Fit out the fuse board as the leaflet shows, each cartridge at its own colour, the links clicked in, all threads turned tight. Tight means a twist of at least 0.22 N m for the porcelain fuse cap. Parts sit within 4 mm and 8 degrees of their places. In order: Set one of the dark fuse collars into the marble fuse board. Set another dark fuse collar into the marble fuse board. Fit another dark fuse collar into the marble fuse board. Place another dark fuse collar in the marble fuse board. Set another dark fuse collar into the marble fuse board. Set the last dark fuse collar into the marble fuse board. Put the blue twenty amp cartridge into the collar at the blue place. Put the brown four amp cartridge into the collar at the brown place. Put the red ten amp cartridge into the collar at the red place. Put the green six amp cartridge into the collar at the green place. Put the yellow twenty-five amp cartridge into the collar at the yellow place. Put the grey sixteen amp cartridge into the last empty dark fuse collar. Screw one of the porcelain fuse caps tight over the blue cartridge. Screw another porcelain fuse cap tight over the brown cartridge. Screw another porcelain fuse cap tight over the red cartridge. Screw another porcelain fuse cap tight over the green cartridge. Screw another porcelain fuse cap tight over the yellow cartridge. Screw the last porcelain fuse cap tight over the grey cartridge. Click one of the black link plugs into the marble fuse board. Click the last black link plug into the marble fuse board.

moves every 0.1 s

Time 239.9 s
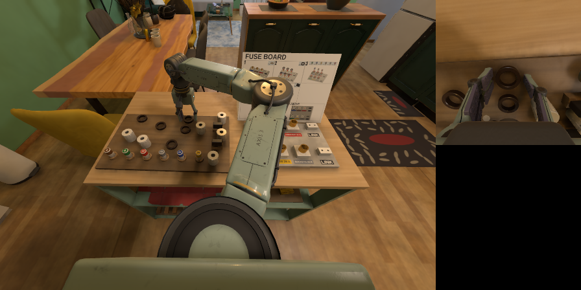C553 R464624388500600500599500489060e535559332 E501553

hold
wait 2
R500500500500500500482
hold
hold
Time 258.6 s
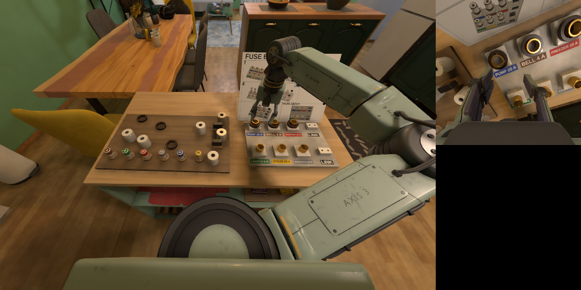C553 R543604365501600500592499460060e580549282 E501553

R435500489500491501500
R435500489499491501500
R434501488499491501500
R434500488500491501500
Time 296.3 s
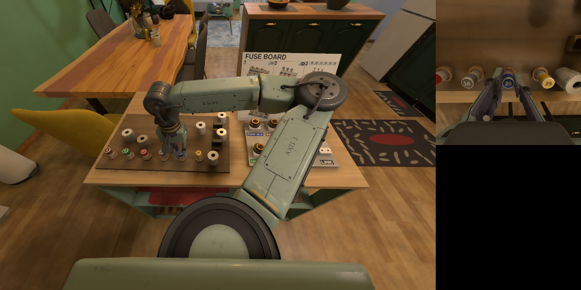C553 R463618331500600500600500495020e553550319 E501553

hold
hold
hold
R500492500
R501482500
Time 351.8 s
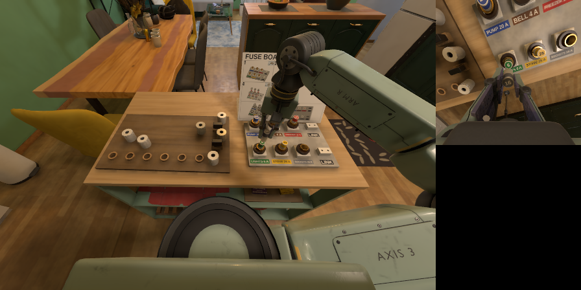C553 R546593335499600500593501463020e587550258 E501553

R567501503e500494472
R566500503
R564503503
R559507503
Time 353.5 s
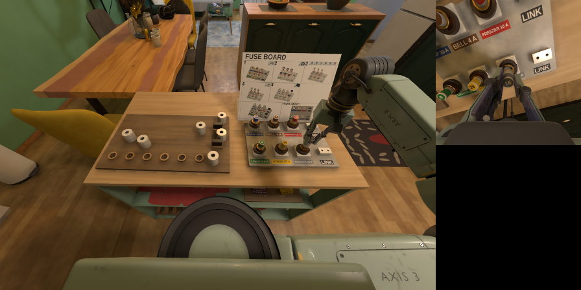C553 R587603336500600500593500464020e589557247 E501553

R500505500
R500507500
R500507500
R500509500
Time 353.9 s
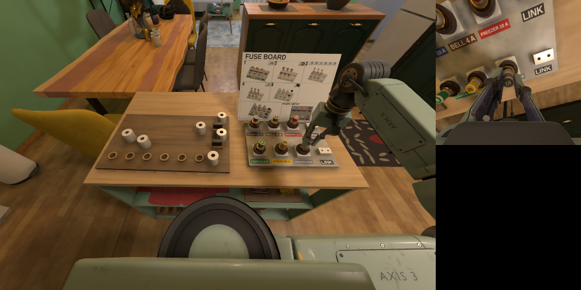C553 R587606336500600500593500464020e589559247 E501553

R500511500
R500511500
R500509500
R500506500
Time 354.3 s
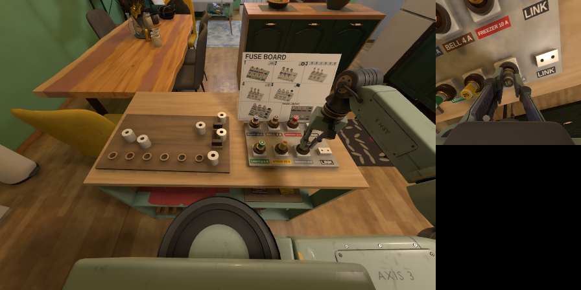C553 R587610336500600500593500464020e589561247 E501553

hold
hold
hold
R500500500500500500516
hold
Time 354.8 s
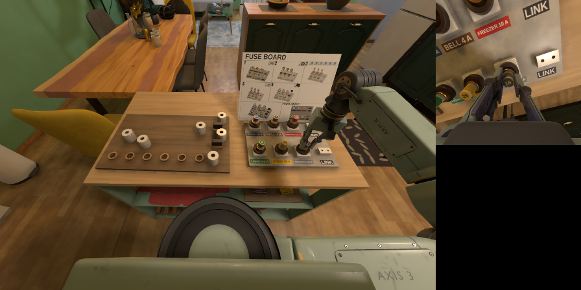C553 R587611336500600500593500464022e589561247 E501553

hold
hold
hold
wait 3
R500492500500500500520
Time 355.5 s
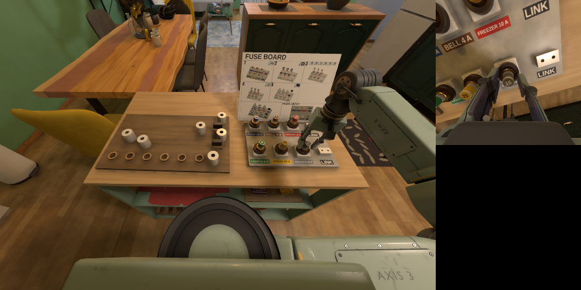C553 R587611336500600500593500464036e589561247 E501553

R499482501
R494468502
R485461504
R467467509500498500500
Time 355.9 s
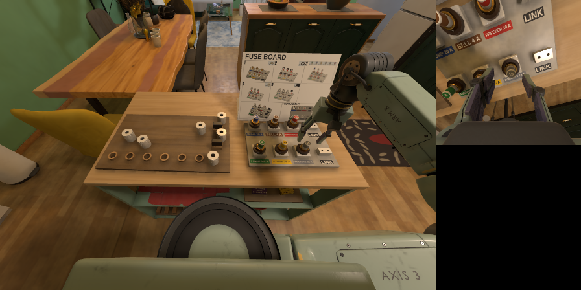C553 R584600337500600500593500464056e588555248 E501553

R449480513500495500500
R439493516500493500500
R437499516500492500500e495490529
R439502516500491500500
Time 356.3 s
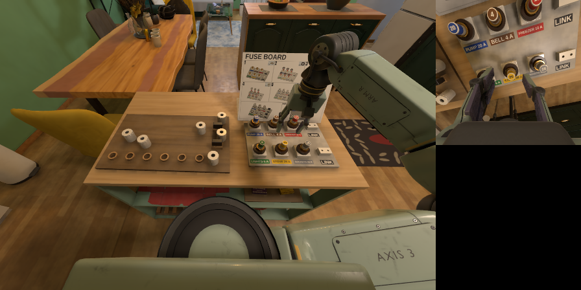C553 R561594343501600500596499472056e587550258 E501553

R438502516500491501500
R437502516500491501500
R437502516500491501500
R437503516500490501500
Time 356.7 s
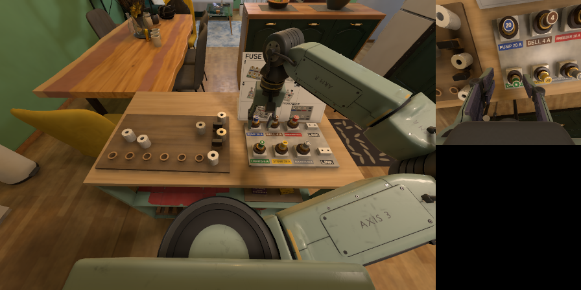C553 R539595349501600500599499483056e583547274 E501553

R438503516500491501500
R443506515500493500500
R448510514500494500500e479496539
R461518510
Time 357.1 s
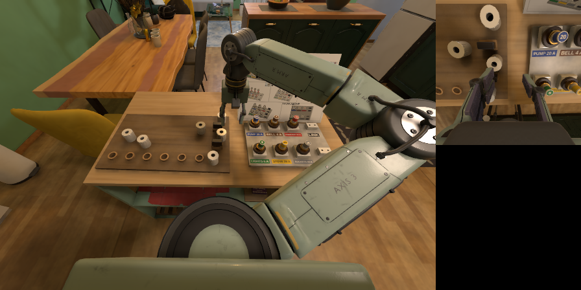C553 R512598356501600499600499496056e574546293 E501553

R476523506501498501500
R488523503
R495520502
R499514501
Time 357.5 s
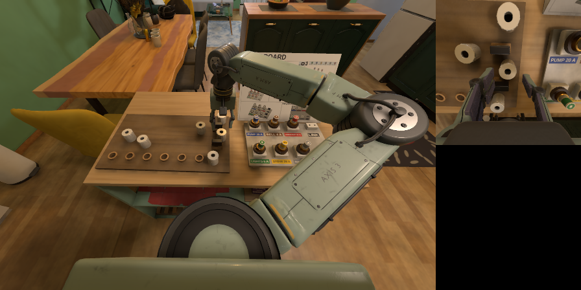C553 R505607358500600500600500498056e572549298 E501553

R500508500
R500504500
R500502500
hold
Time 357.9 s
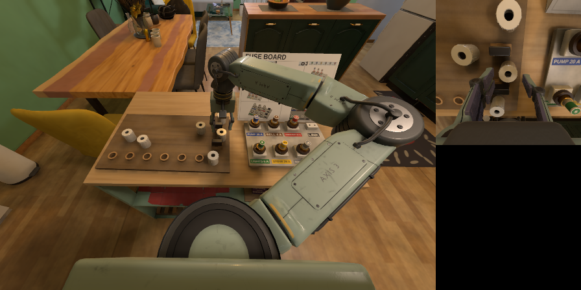C553 R504609358500600500600500498056e573550299 E501553

hold
R500509499
R500518499
R500524500
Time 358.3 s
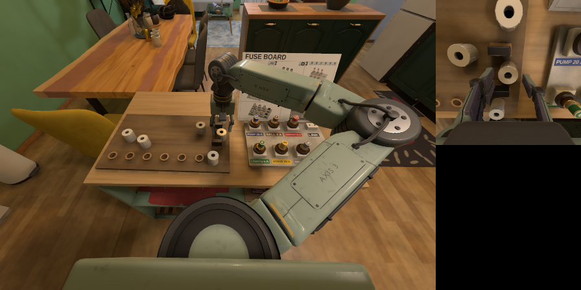C553 R505613358500600500600500497056e573552299 E501553

R499523500
R500517500
R500509500
hold
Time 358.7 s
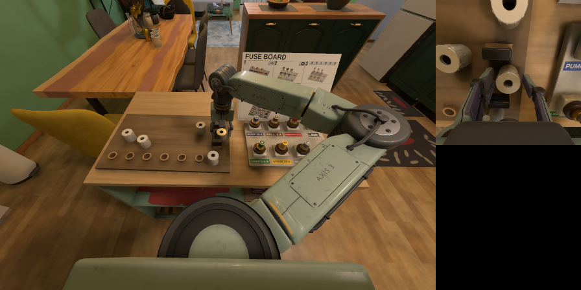C553 R504620358500600500600500498056e573555300 E501553

hold
hold
R500500500500500500481
hold
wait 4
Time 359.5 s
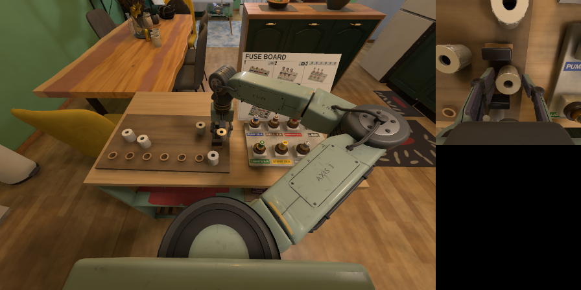C553 R504620358500600500600500498051e573555300 E501553

hold
hold
hold
hold
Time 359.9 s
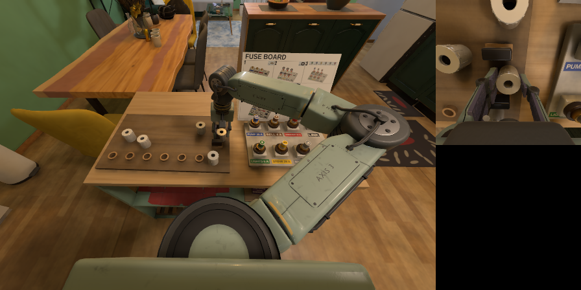C553 R504620358500600500600500498041e573555300 E501553

R500500500500500500494
hold
hold
hold
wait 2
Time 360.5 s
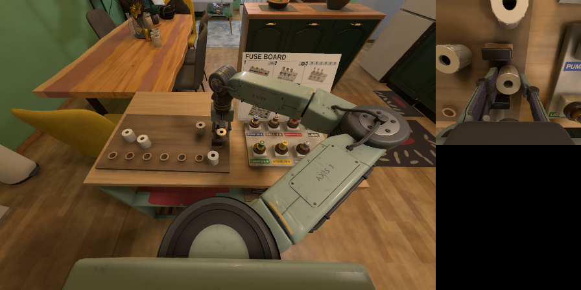C553 R504620358500600500600500498041e573555300 E501553

R500492500
R500482500
R500466500
R503454501
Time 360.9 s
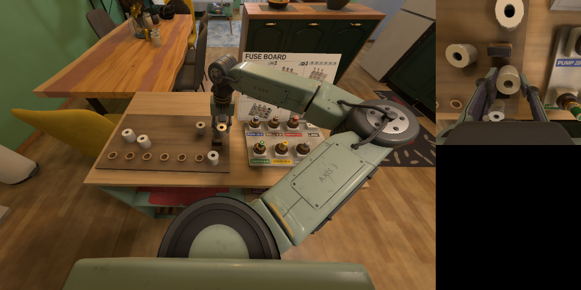C553 R504610358500600500600500498041e573552299 E501553

R515450506500499500500
R529454511499497500500
R544468517499495500500
R553483521500493500500
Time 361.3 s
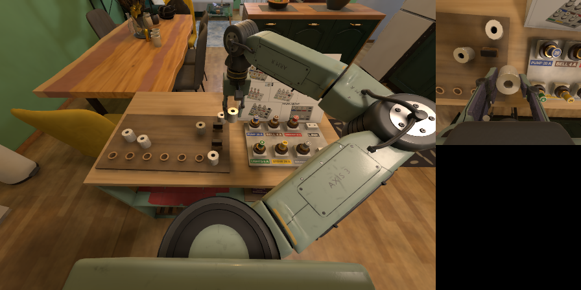C553 R518594363500600500600500503041e574546295 E501553

R556496523500492499500
R552502520500493499500
R542506517500496499500
R534508513501498499500
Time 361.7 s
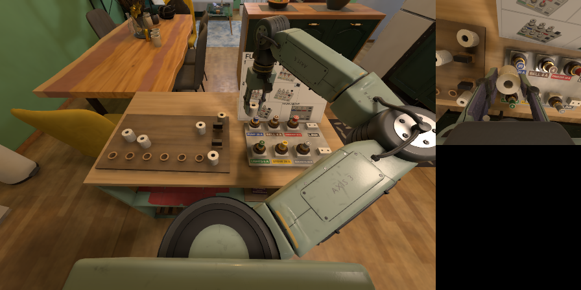C553 R538594371500600499599500511041e577550292 E501553

R524510510
R515510506
R507509503
R503507501
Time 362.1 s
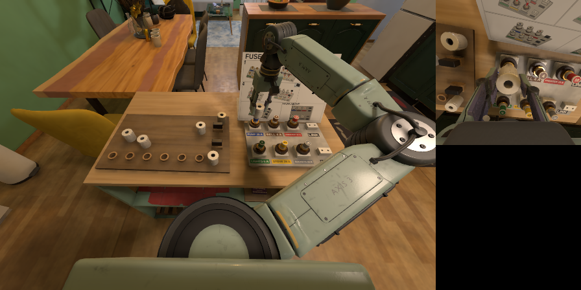C553 R543598373500600500599500511041e578552291 E501553

R501504501
R500502501
R500501500
hold
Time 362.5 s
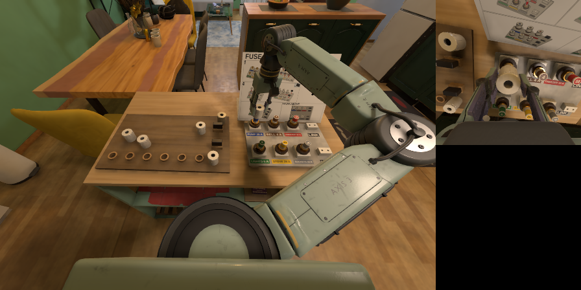C553 R544599373500600500599500511041e578553291 E501553

hold
hold
R500502501
R500505501
R500510500e501502499
